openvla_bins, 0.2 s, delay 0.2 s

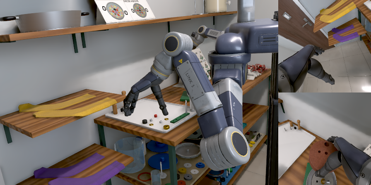R 300 -202 1729, -10 99 4, -82 -11 56, 96, tips 15 -11 122, 21 119 116, 4 118 118, -13 114 117, -29 112 97. L 26 60 822, 10 96 27, 93 1 -37, 96, tips 15 12 123, 21 -106 124, 4 -106 125, -13 -107 122, -28 -104 102. Base. Camera 567, -9 -96 -27

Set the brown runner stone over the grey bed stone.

148 123 130 127 122 126 255 128 128 128 128 128 128 128 128 128 128 128 128 128 128 128 128 128 128 128 128 128 255 128 128 128 128 128 128 128 128 128 128 128 128 128 128 128 128 128 128
